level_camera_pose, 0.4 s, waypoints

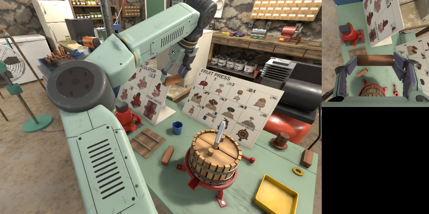R 50 233 549, -22 91 34, 83 -1 56, 89. Base. Camera 564, 0 58 82, 100 0 0
R512558387478591534583499556089 B500500500

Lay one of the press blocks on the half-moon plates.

R513558387477591534583499556080 B484423541
